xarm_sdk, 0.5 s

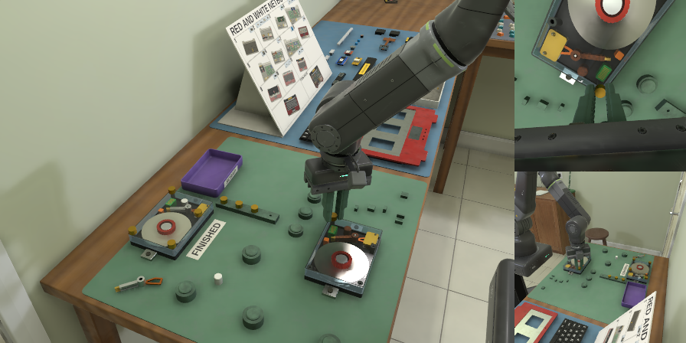R 471 -68 43, 0 0 -100, 78 63 0, 13. Base. Camera 320 574 616, 35 -73 -59, -91 -42 -2
arm.set_servo_cartesian([470.8, -68.2, 42.5, -180.0, 0.1, 128.9])
arm.set_gripper_position(101)
base.move(0.0, 0.0, 0.0)

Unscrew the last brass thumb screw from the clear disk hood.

arm.set_servo_cartesian([470.7, -68.6, 42.9, -180.0, 0.0, 197.9])
arm.set_gripper_position(1)
base.move(-0.2, 0.1, 0.0)
